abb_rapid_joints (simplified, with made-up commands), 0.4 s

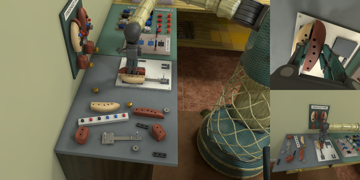R joints 126 88 50 112 -91 -86 78, 576 -592 76, 0 0 -100, -82 -57 0, 40. Torso joints 589. Base. Camera 1351 99 953, -53 -46 -71, -66 75 2
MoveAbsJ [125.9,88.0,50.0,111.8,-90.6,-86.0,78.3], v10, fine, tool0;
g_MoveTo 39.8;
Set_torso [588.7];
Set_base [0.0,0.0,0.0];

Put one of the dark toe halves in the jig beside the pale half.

MoveAbsJ [125.6,88.2,49.6,112.0,-91.3,-85.2,79.7], v30, fine, tool0;
g_MoveTo 29.8;
